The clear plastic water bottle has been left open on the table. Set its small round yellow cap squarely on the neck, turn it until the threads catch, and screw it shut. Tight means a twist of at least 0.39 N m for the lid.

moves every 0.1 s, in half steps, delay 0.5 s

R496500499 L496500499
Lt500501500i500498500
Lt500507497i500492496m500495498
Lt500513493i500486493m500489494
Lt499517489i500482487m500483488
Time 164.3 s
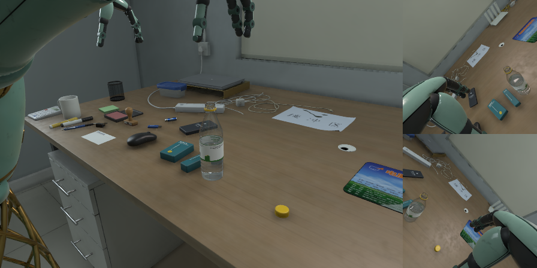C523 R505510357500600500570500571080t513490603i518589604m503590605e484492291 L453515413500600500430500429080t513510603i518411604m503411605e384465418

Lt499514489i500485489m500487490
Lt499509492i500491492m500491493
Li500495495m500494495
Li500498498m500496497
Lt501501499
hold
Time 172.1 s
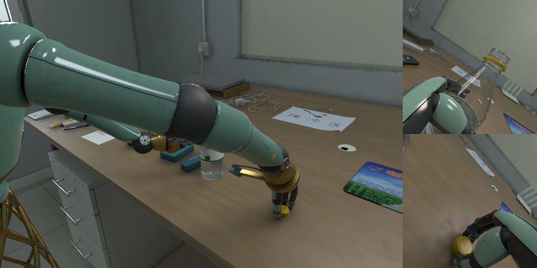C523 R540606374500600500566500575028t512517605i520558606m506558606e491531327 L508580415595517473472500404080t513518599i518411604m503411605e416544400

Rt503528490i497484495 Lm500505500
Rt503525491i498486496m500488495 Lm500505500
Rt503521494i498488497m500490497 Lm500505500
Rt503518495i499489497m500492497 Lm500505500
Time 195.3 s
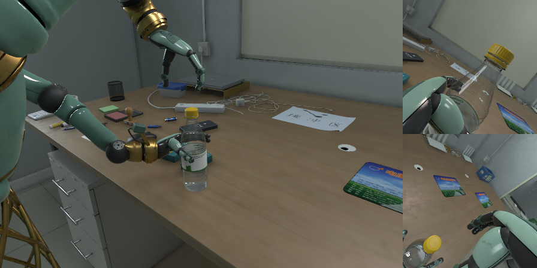C523 R486538398500600501590500456070t513498604i520581606m505581606e471478354 L496580403593517468467500405080t513525595i518397595m503395596e405547413

R490490484500486500500 L435484522
R490492486500488500500 L433482522
R493494488500490500500 L433482520
R493496489 L441484518
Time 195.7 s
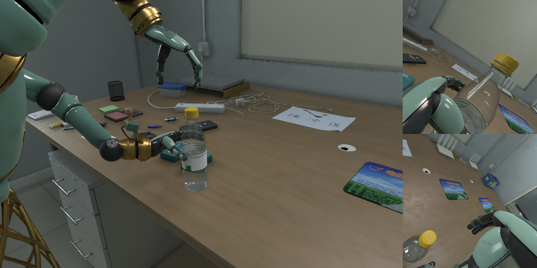C523 R485535394500600500595500467070t513498604i520581606m505581606e471475350 L490579405593518468468500405080t513525595i518397595m503395596e402547417

R496498493498496501500 L454484514e458490520
L473490507
R499500496
L498500499
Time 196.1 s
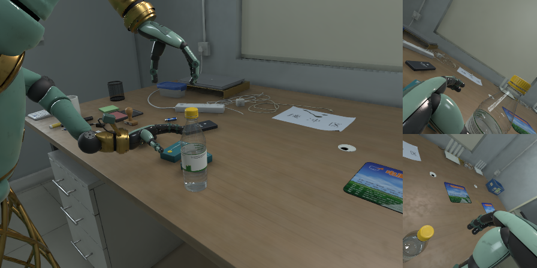C523 R483533392500600501597500477070t513498604i520581606m505581606e472472345 L476576410593518468468500405080t513525595i518397595m503395596e391544427

hold
hold
hold
hold
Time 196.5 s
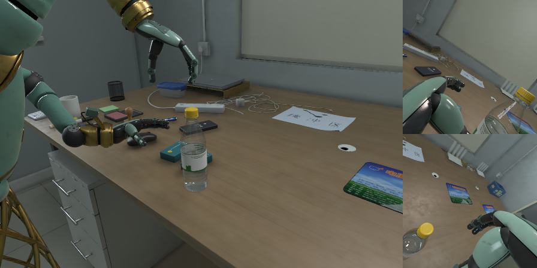C523 R482533391500600500598500480070t513498604i520581606m505581606e472471344 L468573413593517468467500405080t513525595i518397595m503395596e382542431

R498500499 L501500496
hold
hold
hold
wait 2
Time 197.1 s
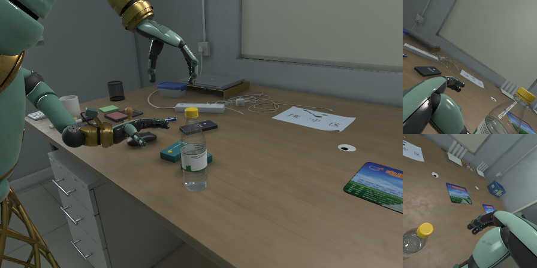C523 R482533391500600500598500479070t513498604i520581606m505581606e472471344 L468573413593517468467500405080t513525595i518397595m503395596e382542432

hold
hold
hold
hold
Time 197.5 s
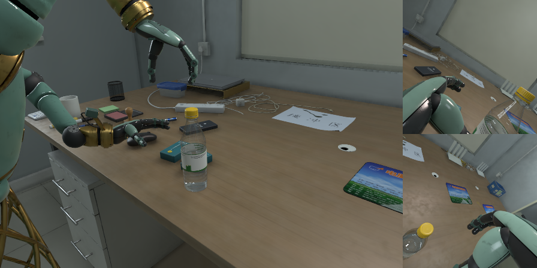C523 R482533391500600500598500479070t513498604i520581606m505581606e472471344 L468573412593517468467500405080t513525595i518397595m503395596e382542431

hold
hold
hold
hold
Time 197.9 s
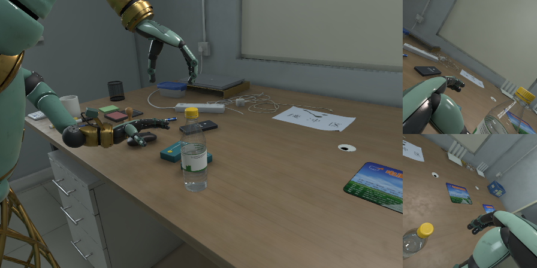C523 R482533391500600500598500479070t513498604i520581606m505581606e472471344 L468573412593517468467500405080t513525595i518397595m503395596e382542431

done
